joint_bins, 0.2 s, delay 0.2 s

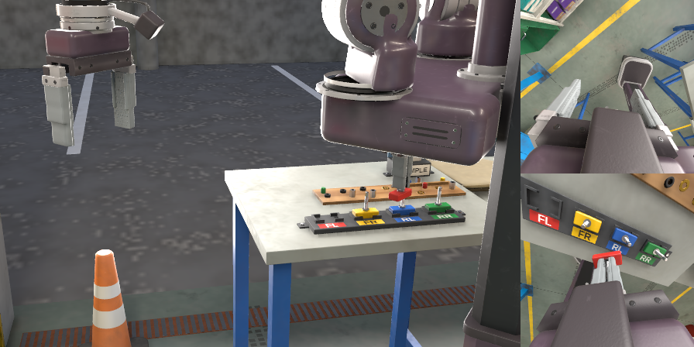R joints 40 53 43 128 2 -44 -29, 150 -269 106, -1 -2 -100, -21 -98 2, 7. L joints 43 16 18 107 0 39 -43, 324 432 357, 0 0 -100, 0 -100 0, 94. Torso joints 941. Base. Camera -262 970 562, 50 -80 -33, -85 -53 1

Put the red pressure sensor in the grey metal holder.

124 128 128 128 129 129 131 0 128 130 128 126 128 129 128 255 128 128 128 128
